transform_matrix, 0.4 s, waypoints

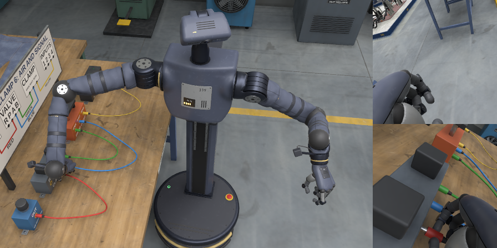R 375 -549 36, 2 -20 -98, -100 -9 0, 2, tips 18 34 106, 19 58 108, 6 46 63, -10 43 56, -22 42 51. L 402 481 217, 14 -19 -97, -82 -57 -1, 14, tips 17 -26 106, 17 -68 108, 6 -44 74, -10 -40 66, -22 -39 59. Base. Camera 1221 186 1366, -68 -14 -72, -20 98 0
right matrix: 0.084 -0.996 0.020 0.375 -0.976 -0.086 -0.200 -0.549 0.201 -0.002 -0.980 0.036; gripper: 0.002; thumb: 0.018 0.034 0.106; index: 0.019 0.058 0.108; middle: 0.006 0.046 0.063; ring: -0.010 0.043 0.056; little: -0.022 0.042 0.051
left matrix: 0.557 -0.818 0.144 0.402 -0.795 -0.575 -0.195 0.481 0.242 -0.006 -0.970 0.217; gripper: 0.014; thumb: 0.017 -0.026 0.106; index: 0.017 -0.068 0.108; middle: 0.006 -0.044 0.074; ring: -0.010 -0.040 0.066; little: -0.022 -0.039 0.059
base: 0.000 0.000 0.000

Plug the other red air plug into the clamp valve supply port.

right matrix: 0.084 -0.996 0.020 0.377 -0.976 -0.086 -0.201 -0.565 0.202 -0.002 -0.979 0.035; gripper: 0.000; thumb: 0.020 0.051 0.097; index: 0.022 0.041 0.097; ring: -0.010 0.043 0.055; little: -0.021 0.042 0.051
left matrix: 0.558 -0.817 0.145 0.402 -0.794 -0.576 -0.196 0.480 0.243 -0.006 -0.970 0.217; gripper: 0.015
